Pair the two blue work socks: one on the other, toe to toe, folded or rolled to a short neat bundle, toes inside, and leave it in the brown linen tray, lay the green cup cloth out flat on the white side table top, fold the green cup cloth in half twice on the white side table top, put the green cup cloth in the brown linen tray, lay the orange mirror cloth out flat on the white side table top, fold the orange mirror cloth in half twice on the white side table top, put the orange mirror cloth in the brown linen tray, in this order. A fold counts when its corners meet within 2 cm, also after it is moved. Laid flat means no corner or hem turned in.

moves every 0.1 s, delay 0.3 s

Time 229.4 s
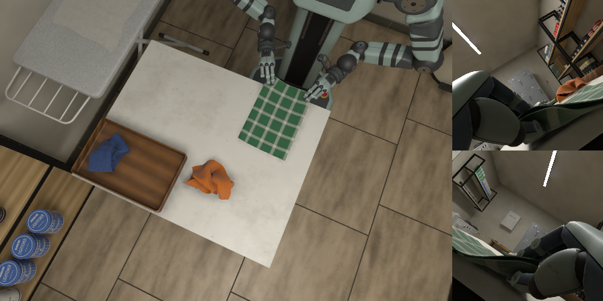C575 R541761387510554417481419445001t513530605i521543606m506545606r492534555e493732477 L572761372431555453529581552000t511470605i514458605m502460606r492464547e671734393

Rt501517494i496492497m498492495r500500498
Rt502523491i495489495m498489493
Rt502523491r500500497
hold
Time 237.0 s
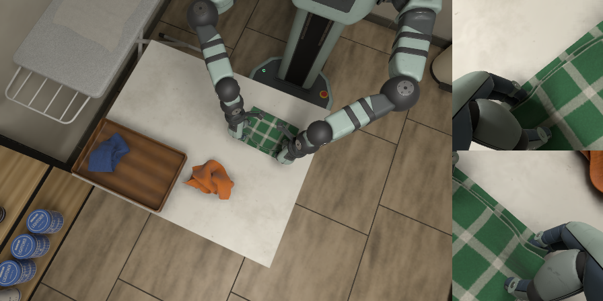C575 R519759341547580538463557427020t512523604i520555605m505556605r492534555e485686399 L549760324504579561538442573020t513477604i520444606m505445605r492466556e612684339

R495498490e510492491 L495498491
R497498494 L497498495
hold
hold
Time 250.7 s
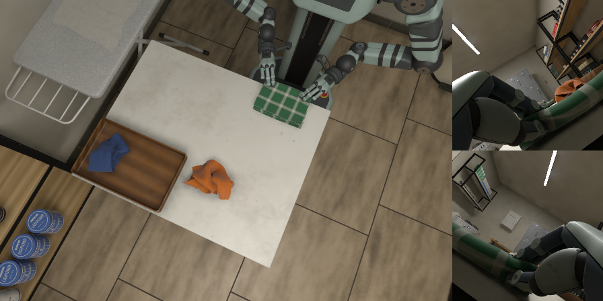C575 R541760385510555417480419445004t512529606i522545607m506546606r492534555e492733473 L571761372431555453529580552002t513471606i522456606m506456607r492466556e670734393

Rt502516496i498494497m499497497r500500499 Lt502476491i496512495m499511494r500500497
Rt503522493i497491496m499494496r500500497
Rt503524491i496489495m499491495 Lt501476491r500500498
Ri496489496 Lr500500498
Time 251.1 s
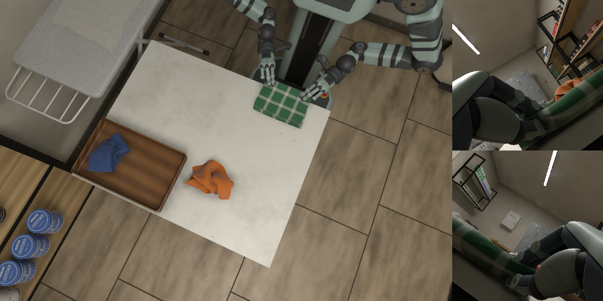C575 R541761385510555417480419445003t511527606i521542606m506543606r492534555e492733473 L571761372431555453530580552000t513470606i522458606m508457607r492466554e670734393

Rr500500498 Lr500500498
Ri495490496r500500498 Lr500500498
Rr500500498 Lr500500498
R499497499501500500500r500500498 L500497499501500500500r500499498
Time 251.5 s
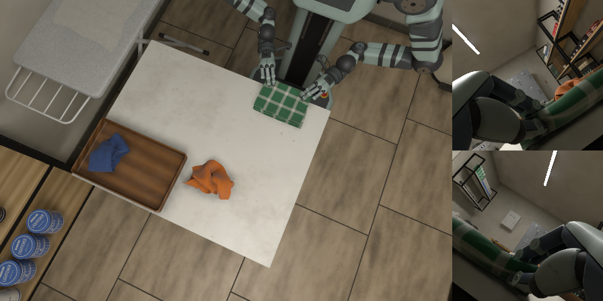C575 R541761385510555417480419445001t511529605i522542606m506543606r492534553e492733473 L571761372431555453529580552000t513470606i523458606m508457607r492466551e670734393

R497489493506500498500r500500498 L497489494506500497500r500499498
R494480488511500497500r500501498 L493481488510500495500
R491475484512500496500r500501498 L491475483511500494500r500499499
R489472481511500496500 L490472481510500494500
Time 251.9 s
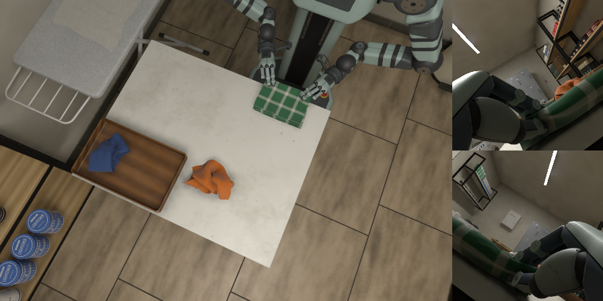C575 R541759384511557419479421442001t511529605i522542606m506543605r492534550e491732472 L571760371432558455531578554000t513470606i523458606m508457607r492466548e671734392

R488469477509499497500r500501499 L488469478508500495500r500499499
R487468476507499498500e485490485 L487468476506500496500e491497481
R486468475505500498500r500501499 L486467475505500498500e489497480
R485468475504500499500 L486468475504501498500e486496476
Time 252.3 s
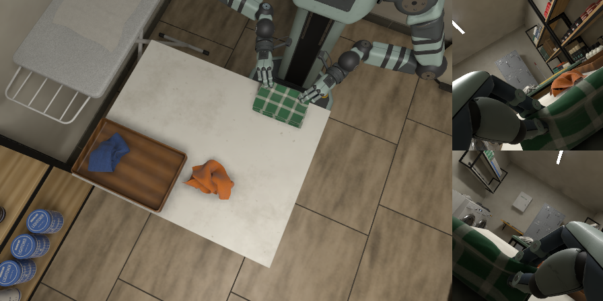C575 R537748376515569429476433430001t511529605i522542606m506543605r492535548e484728467 L566749363437569464536567565000t513470606i523458606m508457607r492464547e670732384

R485469474503500499500 L486469474e485493473
R484470472 L485470473502500499500
R483470470501500499500 L483470471
R483472469 L482472469501500500500
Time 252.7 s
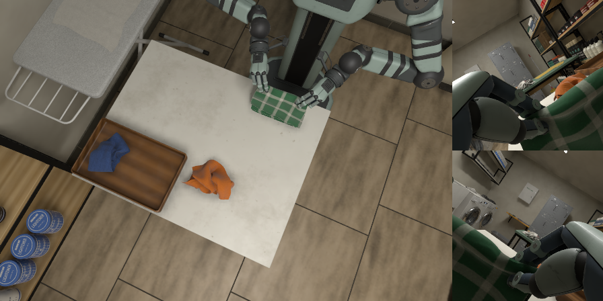C575 R530735365516573434475438426001t511529605i522542606m506543605r492536547e477723459 L560736352440573468539562568000t513470606i523458606m508457607r492464547e664730375

R481473467 L482473468500501500500
R481475466 L482474467e497463465
R480476467500501500500 L482476467e495467472
R482478470 L484479470500500500500e492473478
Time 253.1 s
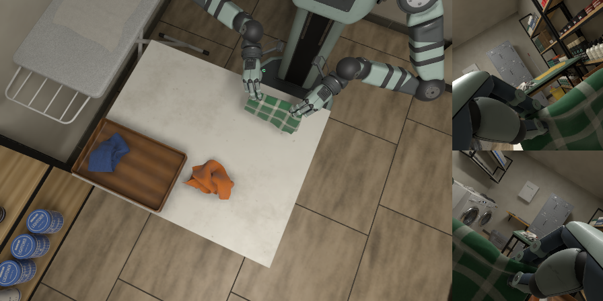C575 R523723352517573434474439425001t511529605i522542606m506543605r492536547e468709450 L552724339440574469539561569000t513470606i523458606m508456607r492464547e659720359

R487483477500500500500 L488483477e492481485
R492489485 L492489485
R497494494 L496495494
hold
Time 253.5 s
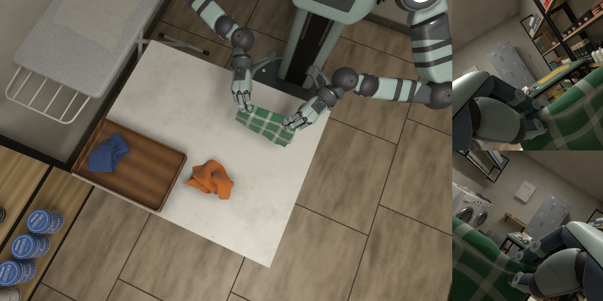C575 R515714339516573434474439425001t511529605i522542606m506543605r492536547e464698443 L545715325440574468539561569000t513470606i523458606m508457607r492464547e656709350

hold
L501499501
hold
hold
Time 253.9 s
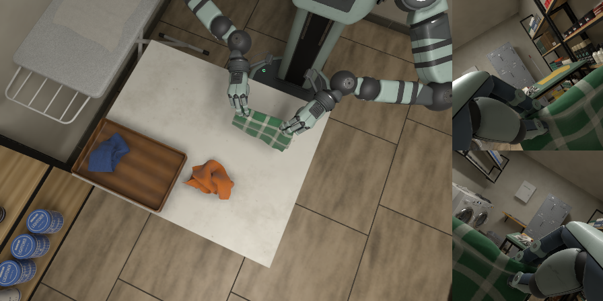C575 R514713337516573434474439425001t511529605i522542606m506543605r492536547e464696442 L544713323440574469539561569000t513470606i523458606m508457607r492464547e655708349

L501500501
hold
hold
R502499502
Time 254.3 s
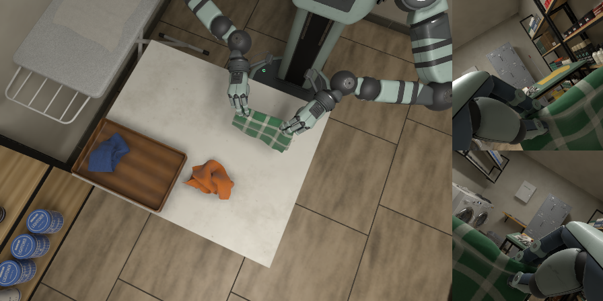C575 R514713337517573434474439425001t511529605i522542606m506543605r492536547e464696442 L544713323440574469539561569000t513470606i523458606m508457607r492464547e655707349

hold
R501500501
hold
hold
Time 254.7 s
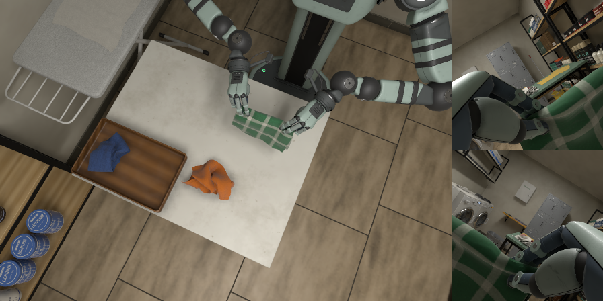C575 R515713337516573434474439425001t511529605i522542606m506543605r492536547e464696442 L544713323440574469539561569000t513470606i523458606m508457607r492464547e655707349

hold
hold
hold
hold
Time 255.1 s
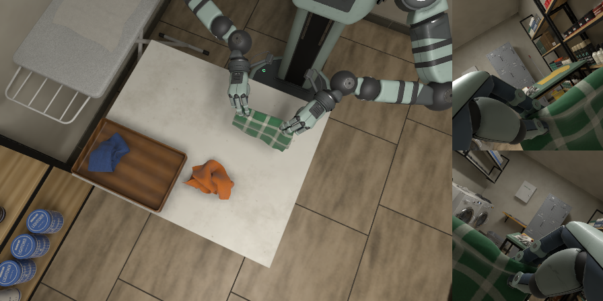C575 R515713337517573434474439425001t511529605i522542606m506543605r492536547e464696442 L544714323440574469539561569000t513470606i523458606m508457607r492464547e655707349

hold
hold
B504496500
B511487500
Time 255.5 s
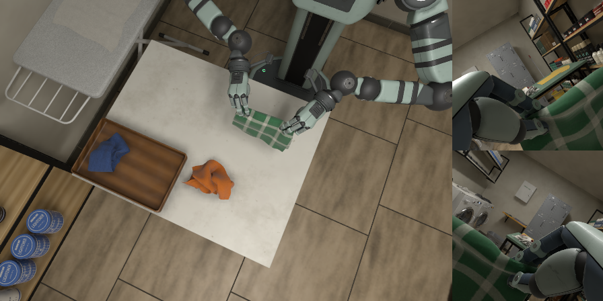C575 R515713337517573434474439425001t511529605i522542606m506543605r492536547e464696442 L544714323440574469539561569000t513470606i523458606m508457607r492464547e655707349

B519477500
B526467501
B533460501
R497500502499500500500 B538454500
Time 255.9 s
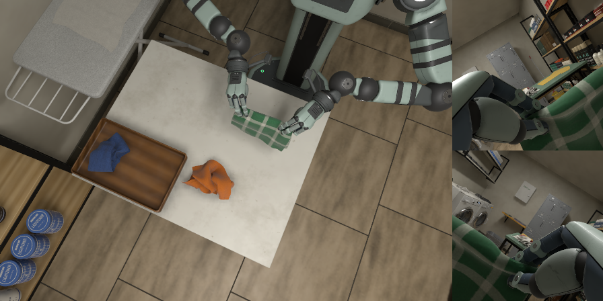C575 R510712335516573434474439425001t511529605i522542606m506543605r492536547e458697440 L540713322439573469539561569000t513470606i523458606m508457607r492464547e649707347

B542450500
B542449501
B542449501
B539453500
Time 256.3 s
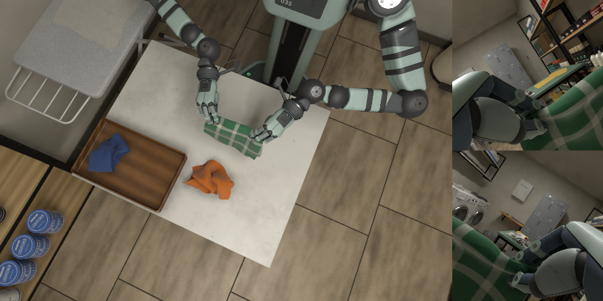C575 R485713329516573434474438426001t511529605i522542606m506543605r492536547e435697434 L515714315440574469539561569000t513470606i523458606m508457607r492464547e626707341

B535457500
R502499501 B529465501
B523472501
B515482500
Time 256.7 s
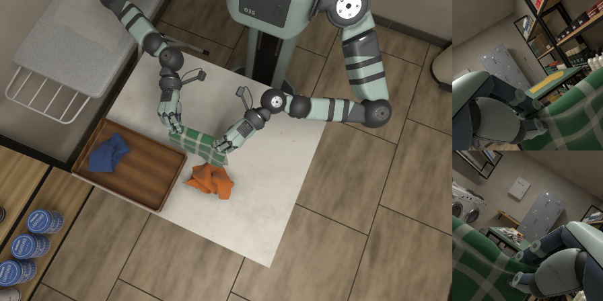C575 R460713322517573434474438426001t511529605i522542606m506543605r492536547e410697427 L489714308440574469539561569000t513470606i523458606m508457607r492464547e602707334

B507492500
hold
hold
hold
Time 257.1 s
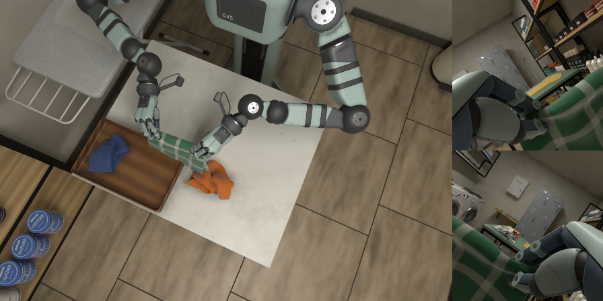C575 R449713319517573434474438426001t511529605i522542606m506543605r492536547e399697424 L479714305440574469539561569000t513470606i523458606m508457607r492464547e591707331

hold
hold
hold
hold
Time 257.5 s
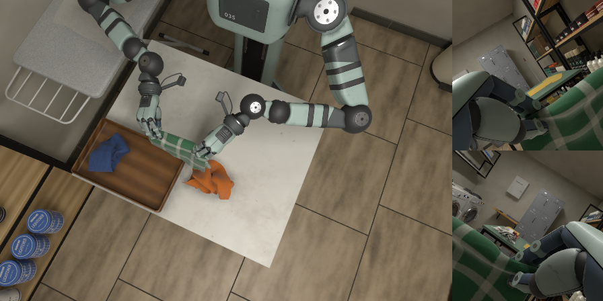C575 R451713319517573434474438426001t511529605i522542606m506543605r492536547e399697424 L481713305440574469538561569000t513470606i523458606m508457607r492464547e591707331

hold
hold
hold
hold
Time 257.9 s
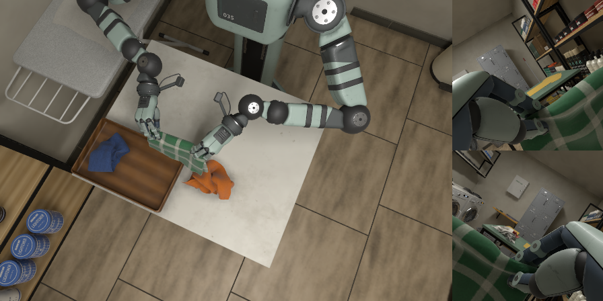C575 R450713319517573434474438426001t511529605i522542606m506543605r492536547e399697424 L480713305440574469539561569000t513470606i523458606m508456607r492464547e591707331

hold
hold
hold
hold
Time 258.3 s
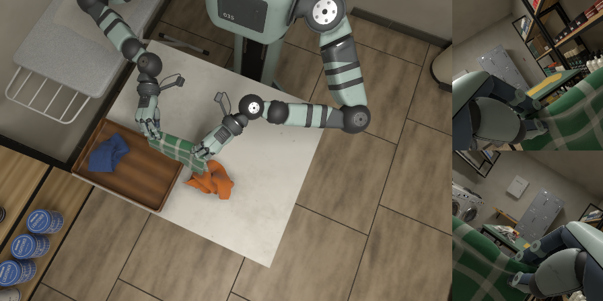C575 R450713319517573434474438426001t511529605i522542606m506543605r492536547e399697424 L480714305440574469539561569000t513470606i523458606m508457607r492464547e591707331

hold
hold
hold
hold
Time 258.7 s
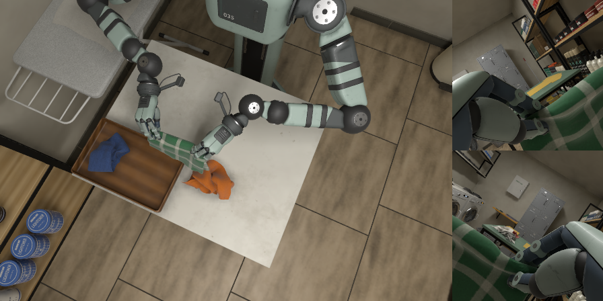C575 R450713319517573434474438426001t511529605i522542606m506543605r492536547e399697424 L480713305440574469539561569000t513470606i523458606m508457607r492464547e591707331

hold
R492501494 L492501494
R481503487 L481503487
R469506479499500500500 L470505479499500501500
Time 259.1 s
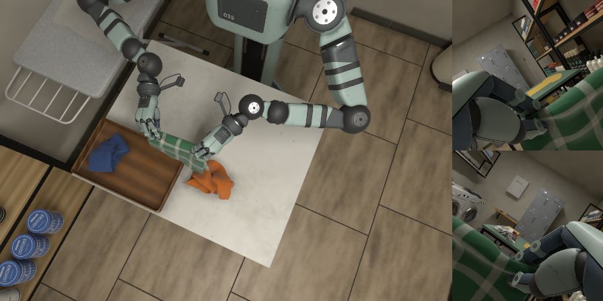C575 R450713319517573434474438426001t511529605i522542606m506543605r492536547e399697424 L480713305440574469539561569000t513470606i523458606m508457607r492464547e591707331

R462507474 L462507474e463506493
R458507471 L459507471e458506494
R458506470499500500500 L459507470498500501500e456502495
R458507470 L459507470e455499497
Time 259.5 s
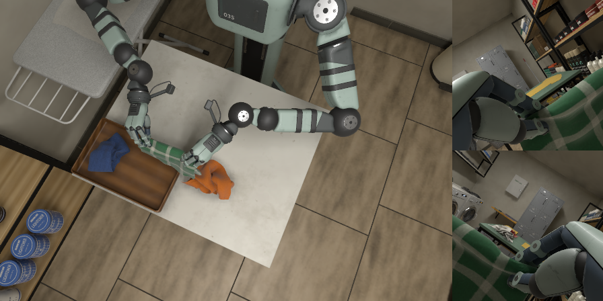C575 R439715310517572433475438426001t511529605i522542606m506543605r492536547e399695423 L469716297439573468538562569000t513470606i523458606m508456607r492464547e580709328

R458507470499500501500 L459507470e453497499
R459507471 L459507470499501501500e452495501
R459509471499501501500 L460509470498501501500e450493504
R466518475498501501500 L467517474498500501500
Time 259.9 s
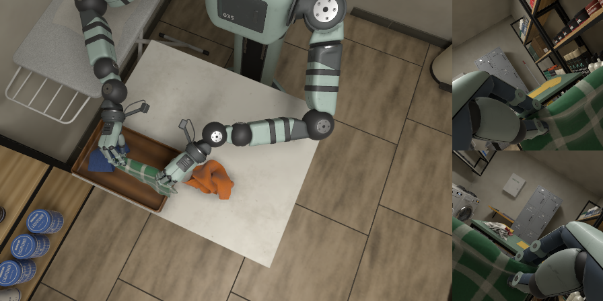C575 R421718297517572432475437427001t511529605i522542606m506543605r492536547e400695418 L451719284439572467538563568000t513470606i523458606m508457607r492464547e562709327

R476527480497501501500 L477526479498500501500
R489534490 L490534489497500502500
R499536500498500501500e513522492 L500536500
R508530516498500501500 L509531515
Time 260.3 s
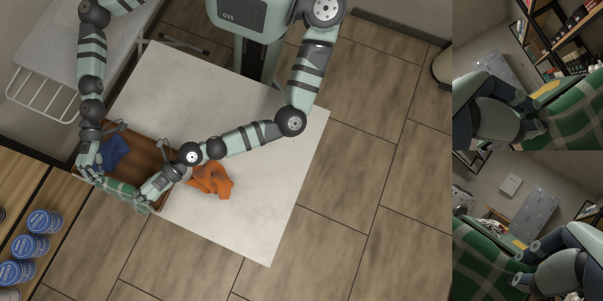C575 R406726286516570431475435428001t511529605i522542606m506543605r492536547e404698408 L436727273438571466538565566000t513470606i523458606m508456607r492464547e543707330

R513520528 L514520527e515520507
R515516534 L517517534e521521506
R516517533 L516517534e519518506
R515518530501500500500 L515518529e515515506
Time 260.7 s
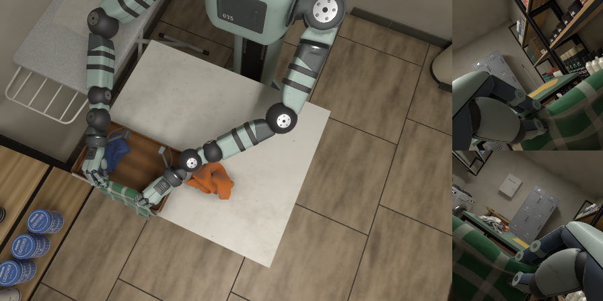C575 R407738291515569429475433430001t511529605i522542606m506543605r492536547e406705411 L437740277437569465537567565000t513470606i523458606m508457607r492464547e544714334

R513518527502500500500 L513518527501500500500e513513507
R513520527502500499500 L513520527502500499500e512513508
R513520527502500499500 L513520527502500499500
R511518524502500499500 L512518523502500499500
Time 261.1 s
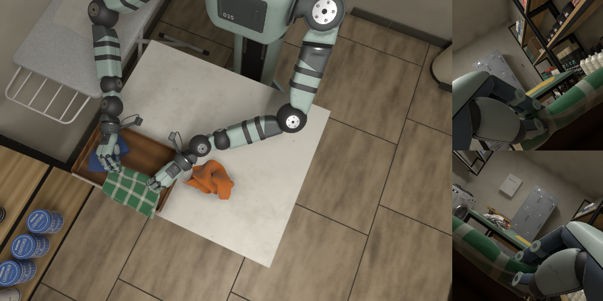C575 R413746303515570430475434429001t511529605i522542606m506543605r492536547e404707421 L443747290437569465537566565000t513470606i523458606m508457607r492464547e552721336

R509515518503500500500 L509515518502500499500
R508514514503500499500 L508515514503500498500
R506514512503499499500 L507514512503500498500
R505513511503499499500 L506513511503500498500
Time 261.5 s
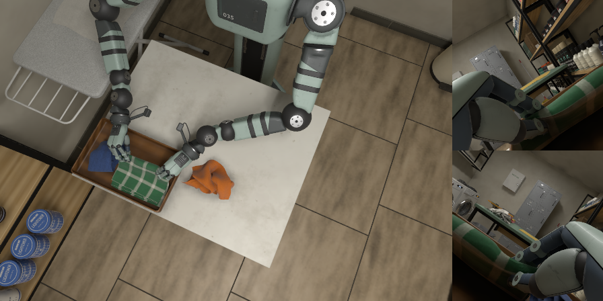C575 R417754313516572432474437427001t511529605i522542606m506543605r492536547e404709427 L447755299438572467538564567000t513470606i523458606m508457607r492464547e556725339

R505511510503500499500 L505511510503500499500
R504507507 L504507506502500499500
hold
hold
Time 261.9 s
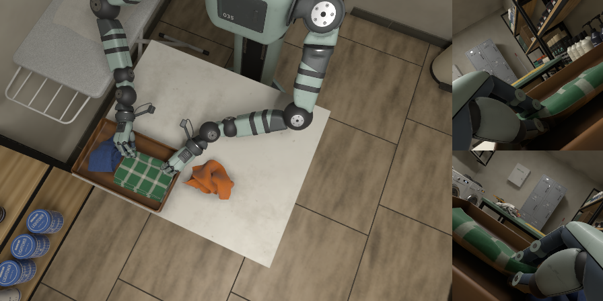C575 R419760317517574435473440425001t511529605i522542606m506543605r492536547e404710429 L450761304440574470539560570000t513470606i523457606m508456607r492464547e557727341

hold
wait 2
R499495497504500499500 L500493497502500499500e501498498
R498487494506500499500 L498485493505500497500e501494494
R497480490507500498500 L496479490506501497500e500490491
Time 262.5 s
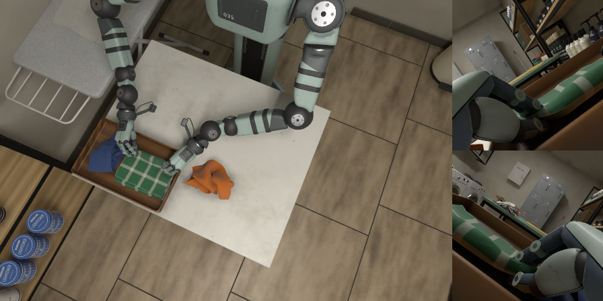C575 R420760318517574435473440425001t511529605i522542606m506543605r492536547e404710429 L450762304441575470539559570000t513469606i523457606m508456607r492464547e557727341

R496477488508500498500t504521493m499492496e495487493 L496477488507501497500e499488489
R494477486509500497500t504520494i496491497m499493497 L495477486508500496500e495487489
R493478484511500496500t503514496i497493498m499496498 L494477483510500494500e489486490
R492479480512500496500 L492479481511500493500e483486492
